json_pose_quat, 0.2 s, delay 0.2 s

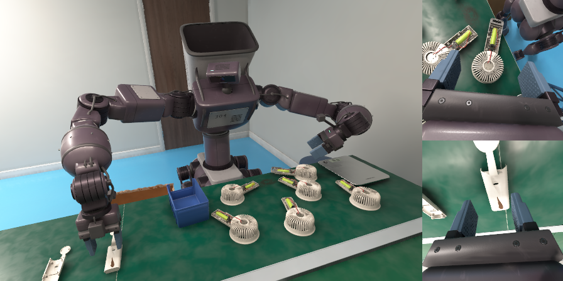R 767 -535 57, 5 0 -100, 0 100 0, 55. L 601 238 128, -41 -67 -62, -85 52 0, 94. Camera 1324 -365 522, -91 23 -36, 27 96 -7
{"right": {"position": [0.767, -0.535, 0.057], "rotation": [0.026, 0.001, 1.000, -0.002], "gripper": 0.055}, "left": {"position": [0.601, 0.238, 0.128], "rotation": [0.377, 0.440, -0.787, 0.214], "gripper": 0.094}}

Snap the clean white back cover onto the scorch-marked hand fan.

{"right": {"position": [0.788, -0.635, 0.119], "rotation": [0.223, 0.024, 0.974, -0.007], "gripper": 0.056}, "left": {"position": [0.601, 0.238, 0.126], "rotation": [0.378, 0.440, -0.786, 0.213]}}
